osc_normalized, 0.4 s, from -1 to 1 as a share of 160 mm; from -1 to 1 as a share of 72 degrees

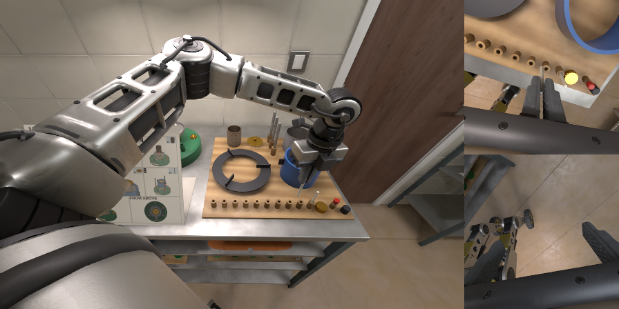R 250 -379 213, 0 0 -100, 0 -100 0, 110. L 460 29 142, 1 -1 -100, 64 -77 1, 6. Base. Head 33 41. Camera 111 46 478, 63 41 -66, 54 -84 0

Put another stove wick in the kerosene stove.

[0.000, 0.000, 0.000, 0.000, 0.000, 0.000, -1.00, -0.019, 0.543, 0.143, 0.000, 0.000, 0.000, 0.89, 0.000, 0.000, 0.000, 0.000, 0.000]
